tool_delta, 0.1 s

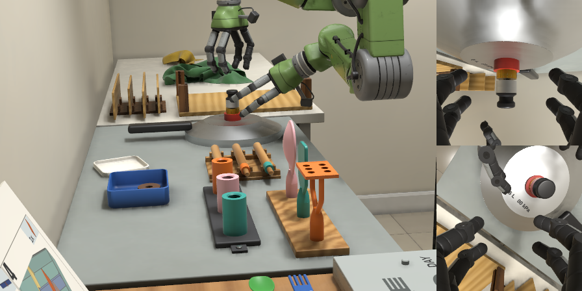R 21 276 1802, 0 100 -1, -67 -1 -74, 58, tips 19 -37 146, 18 37 146, -18 37 146, -18 -37 146. L 57 345 1710, -80 53 28, -34 0 -94, 96, tips 22 54 147, 18 -58 147, -18 -57 147, -18 57 147. Base. Camera 1236, -1 26 97, 100 4 0

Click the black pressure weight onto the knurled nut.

R473466491501500490502t500499500i500501500m500501500r500499500 L499500461500500500502t497502500i500501499m500500500r500500500 B500500500
